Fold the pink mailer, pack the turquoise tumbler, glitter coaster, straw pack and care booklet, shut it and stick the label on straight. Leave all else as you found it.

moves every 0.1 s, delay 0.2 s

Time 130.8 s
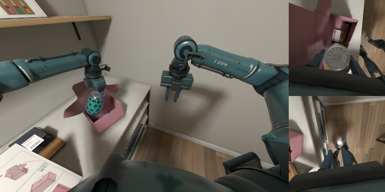C541 R533579328500600500597500478027e604543310 L437592349482598498574512434074e410533285 E485541

L496535500
L498535501
L499535502
L500533503
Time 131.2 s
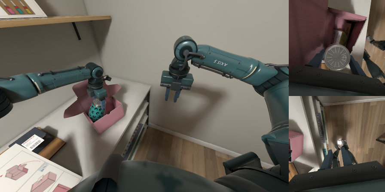C541 R533579328500600500597500478027e604543310 L435608349482598498574512434074e410541286 E485541

L505523508
L511512513501500499500
L514511515502501498500
L514513515502501498500
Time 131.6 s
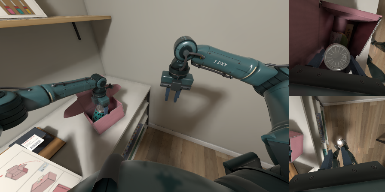C541 R533580328500600500597500478027e604543310 L435621352482598498574513434074e414548287 E485541

L512516514501500498500
L512517513502500497500
L510517511
L507518509502500498500
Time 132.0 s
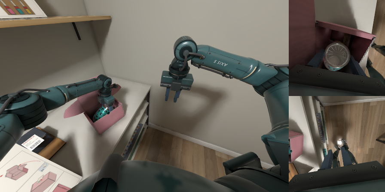C541 R533580328500600500597500478027e604543310 L440626358484599500574513434074e423553290 E485541

L503519506502500498500
L501517503
L500511501501500499500
hold
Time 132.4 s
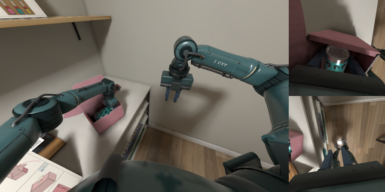C541 R533580328500600500597500478027e604543310 L443634362487599503574512434074e430559291 E485541

hold
hold
hold
L500501500500500500510
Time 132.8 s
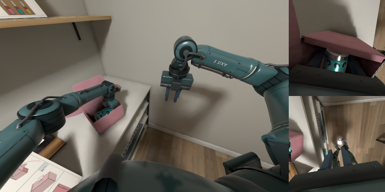C541 R533580328500600500597500478027e604543310 L443636362487599504574512434073e430560291 E485541

L500501500500500500505
hold
hold
hold
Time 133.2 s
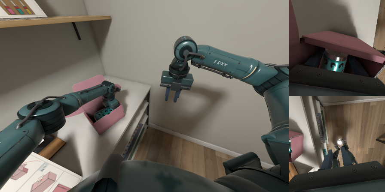C541 R533580328500600500597500478027e604543310 L443636362487599504574512434079e430560291 E485541

hold
L500499500
L500498500
L500496500
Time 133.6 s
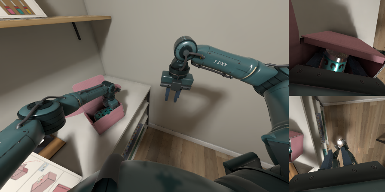C541 R533580328500600500597500478027e604543310 L443637362487599504574512434078e430560291 E485541

L501492499
L502483499e492486501
L503471499
L504462499
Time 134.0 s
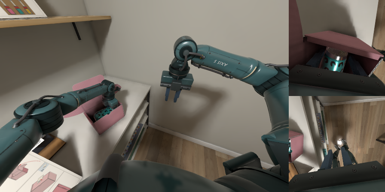C541 R533580328500600500597500478027e604543310 L444634362487599504574512434078e429559291 E485541

L505460498
L506461497
L506463496
L506465494500501499500e490478498
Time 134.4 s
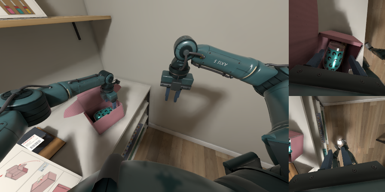C541 R533579328500600500597500478027e604543310 L445618361487599504574512434078e424550291 E485541

L506467493501502498500
L504467492501504496471
L503467491502508491500
L500468490503511488500
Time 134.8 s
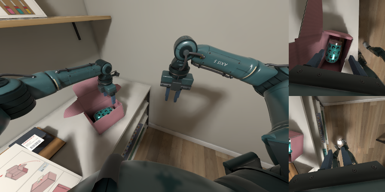C541 R533579328500600500597500478027e604543310 L448604359489599506573512432078e420541290 E485541

L498468489504512487500
L496468489504512487500e471491483
L495468489504512487500e473492482
L494469488504512487500e474495481
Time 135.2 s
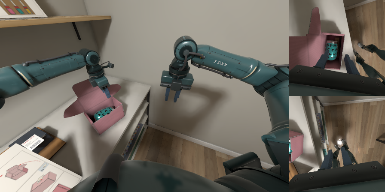C541 R533579328500600500597500478027e604543310 L448590354507599511563504422049e408536284 E485541

L494469487504512487500
L494468487504512487500
L494469487504512487500
L494469487504512487500
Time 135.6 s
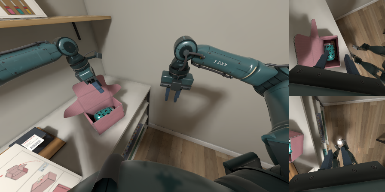C541 R533579328500600500597500478027e604543310 L446576349528595515548499412049e397534276 E485541

L493469487504511487500
L494470488503511488500
L496476490503509491500
L498484493502506494500
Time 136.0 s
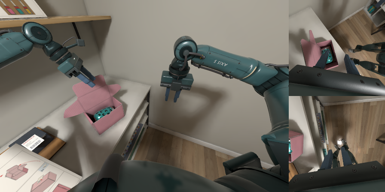C541 R533580328500600500597500478027e604543310 L443563343547587514532498405049e390535270 E485541

L498493497
hold
hold
hold
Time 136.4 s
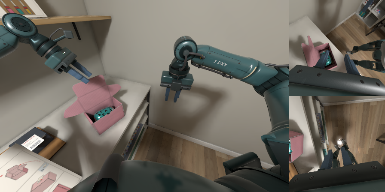C541 R533580328500600500597500478027e604543310 L442557341554583512525498403049e388535267 E485541

hold
hold
hold
hold
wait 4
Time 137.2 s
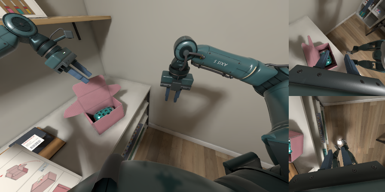C541 R533580328500600500597500478027e604543310 L442557341554583512525498403049e388535268 E485541

hold
hold
hold
hold
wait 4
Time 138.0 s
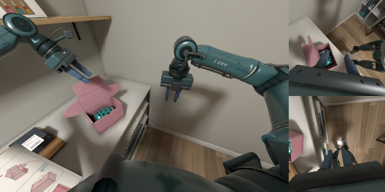C541 R533580328500600500597500478027e604543310 L442557341554583512525498403049e388535268 E485541

hold
hold
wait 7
R497500499499500502500
R493500498497501504500
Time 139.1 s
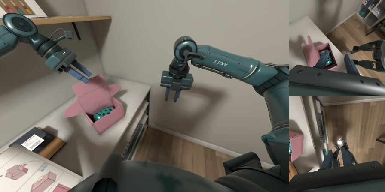C541 R533580328500600500597500478027e604543310 L442557341554583512525498403049e388535268 E485541

R489500497495502506500
R485500496493503509500
R481499495492504512500e501501499
R477497495490506514500
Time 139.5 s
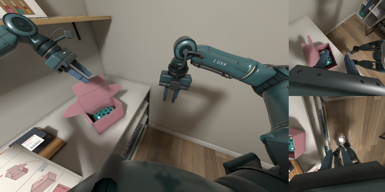C541 R530580327493600495597505476027e604544310 L442557341554583512525498403049e388535268 E485541

R472493496488507516500e499501501
R468489497486508519500e499501500 Le500497499
R466484499485510521500e500503500
R464478502483513523500e500504500
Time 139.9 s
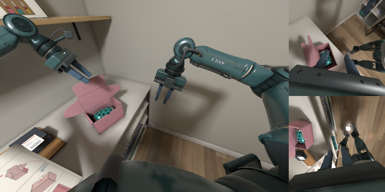C541 R521578325474595483592519467027e603545310 L442557341554583512525498403049e388536268 E485541

R463472508481516525500e498506501
R464466516479518526500e501506499
R466460525478521528500e499507500
R471455536476524529500e499507500
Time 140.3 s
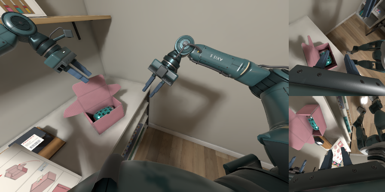C541 R504567327437572469571537440027e603545310 L442556341554583512525498403049e388534267 E485541

R478453548474527529500e501507499
R487451560473529529500e501505499 L500500500
R498452571473531530500e499507500
R508456574475530530500e499506500
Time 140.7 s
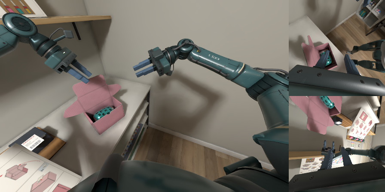C541 R492548344406529480529530409027e603548311 L442557341554583512525498403049e388534267 E485541

R515462573479529529500e497508501
R521470572482529525500e496507502
R528482572481530522500e496507502
R534497572479531518500e495509502
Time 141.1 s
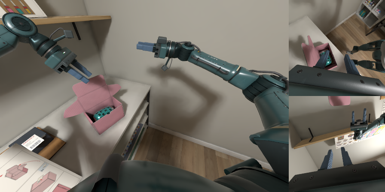C541 R496531375403487519481498402027e602551311 L442557341554583512525498403049e388534267 E485541

R540513569476531514500e495509502
R543528564473529511500
R543543555469527508500e495507502
R538552543466523507500e494509502
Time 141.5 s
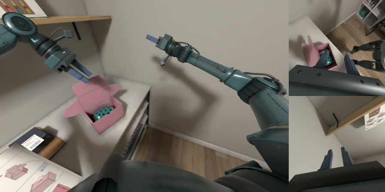C541 R510532404426480564446461425027e600553312 L442557341554583512525498403049e388534267 E485541

R529553527462518509500e493508503
R521550514458515515500e492506504
R518547503455514520500e493505503
R519547494453513523500e495505502
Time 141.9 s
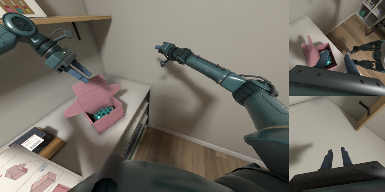C541 R525552420450513586437426474027e597556313 L442557341554583512525498403049e388534267 E485541

R517545485452512524500e496505501
R511539475453510523500
R504532468455506521500
R501524464459502519500
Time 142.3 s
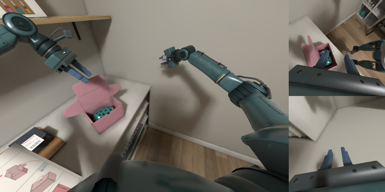C541 R532572416454553572467415541027e595558314 L442557341554583512525498403049e388534267 E485541

R499516463464499518500
R498508462467497516500
R497500463470495515500
R497494464473494515500
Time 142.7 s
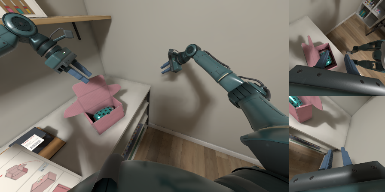C541 R533581401439570537489446584027e595559314 L442557341554583512525498403049e388534267 E485541

R499491467477493514500
R501488470480492513500
R501485473483492513500
R502484477486492511500e500499500
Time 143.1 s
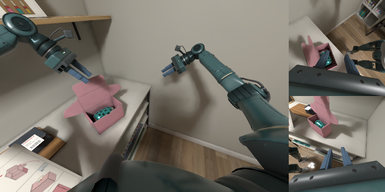C541 R532578386422563505489479597027e595560313 L442557341554583512525498403049e388534267 E485541

R503485480488493510500e501498500
R504486484490494509500e501498500
R504489487492495507500
R503491490495496505500
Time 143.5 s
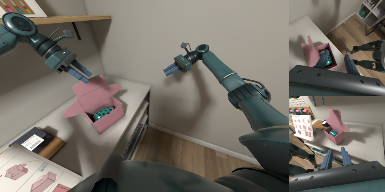C541 R533571377414549485481496598027e595560313 L442557341554583512525498403049e388534267 E485541

R502494493496497504500
R501497497498498502500
R500499499
hold
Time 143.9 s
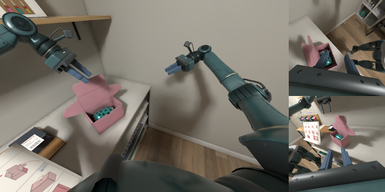C541 R534568373412541477476502597027e595560313 L442557341554583512525498403049e388534267 E485541

hold
hold
B501498504
B504494514
B508487528
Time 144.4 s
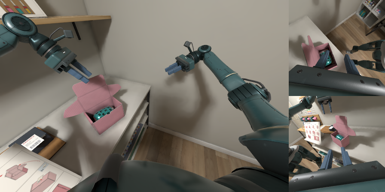C541 R534568373412541477476502597027e595560313 L442557341554583512525498403049e388534267 E485541

B512481541
B515476553
B518472563
B520469570
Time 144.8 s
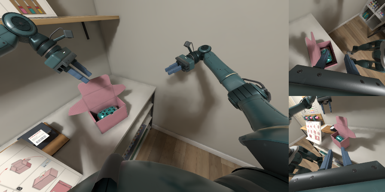C541 R534568373412541477476502597027e596560311 L442557341554583512525498403049e388534268 E485541

B522468575
B523467577
B523467577
B521468572
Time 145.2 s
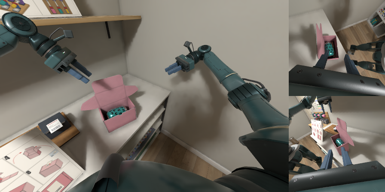C541 R534568373412541477476502597027e596560309 L442557341554583512525498403049e387534269 E485541

B519472565
B516476556
B513480546
B509485533
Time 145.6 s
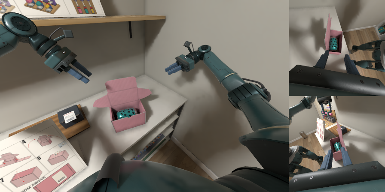C541 R534568373412541477476502597027e595560310 L442557341554583512525498403049e387534268 E485541

B505492519
hold
hold
hold
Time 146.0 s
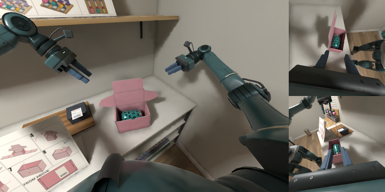C541 R534568373412541477476502597027e595560313 L442557341554583512525498403049e387534267 E485541

hold
hold
hold
hold
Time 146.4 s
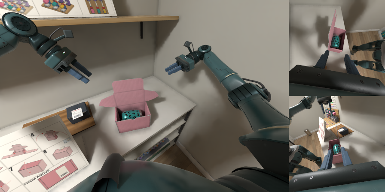C541 R534568373412541477476502597027e595560313 L442557341554583512525498403049e388534267 E485541

R500501500 L500501500
R500506500e500506500 L500506500e500506500
R500514500e500514500 L500514500e500514500
R500521500e500521500 L500522500e500521500
R500526500e500524500 L500526500e499524500
R500526500e500523500 L500526500e499524500
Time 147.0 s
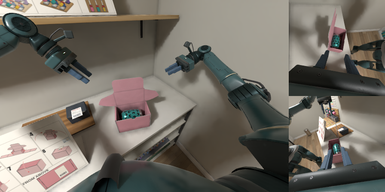C541 R534568373412541477476502597027e595562313 L442557341554583512525498403049e388535267 E485541

R500522500e500521500 L500522500e500521500
R500521500e500521500 L500521500e500521500
R500521500e500521500 L500521500e500521500
R500521500e500521500 L500521500e500521500
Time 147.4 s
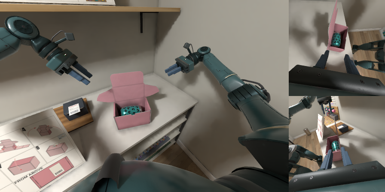C541 R534570373412541477476502597027e595561313 L442559341554583512525498403049e387535267 E485541

R500520500e500521500 L500520500e500521500
R500518500e500520500 L500518500e500520500
R500513500e500517501 L500513500e501517501
R500506500 L500506500
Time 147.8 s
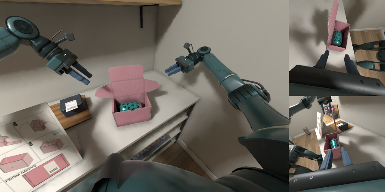C541 R534570373412541477476502597027e595561313 L442558341554583512525498403049e387535267 E485541

R500502500
hold
hold
hold
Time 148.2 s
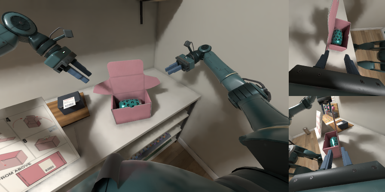C541 R534568373412541477476502597027e595560313 L442556341554583512525498403049e388534267 E485541

R490510499 L500509512
R480518498500501500500 L501517523
R475523498 L504523527
R475520497499501500506 L506523524500500500494
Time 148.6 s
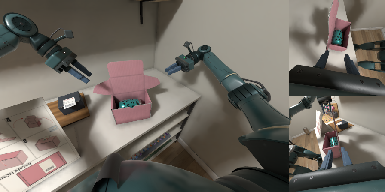C541 R533569373412541477476502597027e595561314 L442558343554583512525498403049e389535269 E485541

R473518495 L510525518500499500500
R472516495500501500500 L514527512500499500494
R471514494500502500500 L517529507500499500494
R473513494 L518527504e505510505
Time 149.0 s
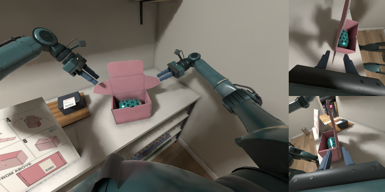C541 R522578372411541478477503597033e592567313 L444568353555583512525497403043e395539276 E485541

R483508496 L511517502500500500496e503504503
L504506501
hold
R500500500500500500494 L500500499500500500494
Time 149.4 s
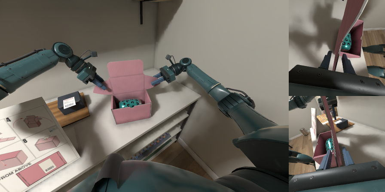C541 R511583369411541479479503598033e590571312 L451578355554583512525497403033e398543278 E485541

R500500500 L500500500
R500500500500500500494 L500500500500500500494
hold
R500500500500500500494 L500500500500500500494
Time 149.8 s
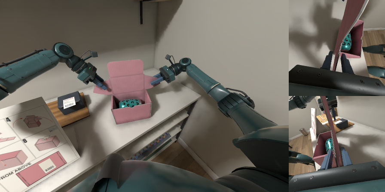C541 R511583369411541479479503598027e590571312 L451578355554583512525497403027e398543278 E485541

hold
R500500500500500500494 L500500500500500500495
hold
R500500500500500500497 L500500500500500500497
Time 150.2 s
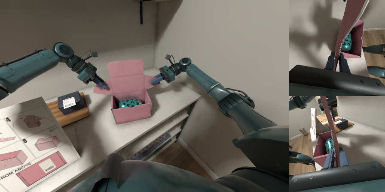C541 R511583369411541479479503598016e590571312 L451578355554583512525497403015e398543278 E485541

hold
R500500500500500500497 L500500500500500500497
hold
hold
